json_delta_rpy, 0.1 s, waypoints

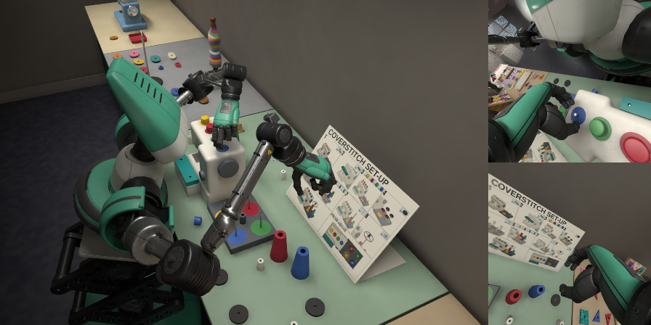R 559 -260 325, 1 0 -100, 100 0 1, 37, tips 15 21 124, 24 73 126, 7 73 125, -10 41 65, -21 39 60. L 369 78 256, 0 0 -100, 39 92 0, 35, tips 15 -22 124, 24 -72 125, 6 -72 125, -9 -40 66, -21 -39 59. Base. Camera 286 -954 1008, 11 77 -63, 99 -15 0

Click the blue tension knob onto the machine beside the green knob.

{"right": {"position": {"x": 0.1, "y": 0.4, "z": 0.1}, "thumb": {"thumb_x": 0.1, "thumb_y": -0.1, "thumb_z": 0.0}, "index": {"index_x": 0.0, "index_y": 0.1, "index_z": 0.0}, "middle": {"middle_x": 0.0, "middle_y": 0.1, "middle_z": 0.0}, "ring": {"ring_x": 0.0, "ring_y": 0.0, "ring_z": -0.3}, "little": {"little_x": 0.3, "little_y": 0.5, "little_z": -0.4}}, "left": {"position": {"x": 0.5, "y": 0.9, "z": -7.0}, "rotation": {"roll": -0.4, "pitch": -0.1, "yaw": 0.7}, "grip": 0.35, "thumb": {"thumb_x": 0.1, "thumb_y": -0.1, "thumb_z": 0.0}, "index": {"index_x": -0.2, "index_y": 0.8, "index_z": 0.0}, "middle": {"middle_x": 0.4, "middle_y": 0.5, "middle_z": -0.7}, "ring": {"ring_x": 0.0, "ring_y": 0.0, "ring_z": 0.1}, "little": {"little_x": 0.3, "little_y": 0.2, "little_z": -0.4}}, "base": {"forward": 0.1, "left": 0.3, "turn_left": 0.1}}
